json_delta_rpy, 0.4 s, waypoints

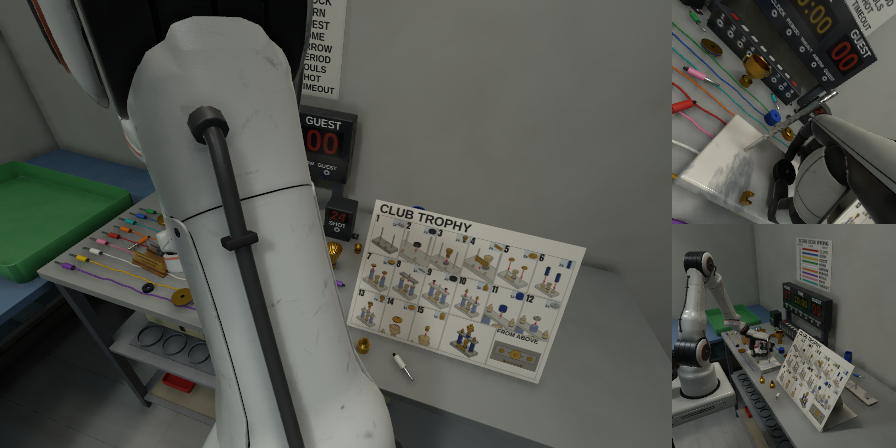R 464 258 41, 5 -21 -98, 99 -10 8, 21, tips 23 38 154, 24 96 156, 9 64 89, -14 60 80, -31 59 72. Base. Camera 20 13 634, 77 16 -62, 27 -96 8

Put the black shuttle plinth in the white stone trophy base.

{"arm": {"position": {"x": -0.5, "y": 0.0, "z": -10.1}, "rotation": {"roll": 0.1, "pitch": -0.1, "yaw": 0.1}, "grip": 0.04, "thumb": {"thumb_x": 1.0, "thumb_y": 5.4, "thumb_z": -1.4}, "index": {"index_x": 1.0, "index_y": -6.0, "index_z": -2.0}, "middle": {"middle_x": 0.0, "middle_y": 0.1, "middle_z": 0.0}, "ring": {"ring_x": -0.2, "ring_y": 0.4, "ring_z": -0.4}, "little": {"little_x": 0.6, "little_y": 0.0, "little_z": 0.0}}, "base": {"forward": 0.2, "left": -0.2, "turn_left": 0.0}}
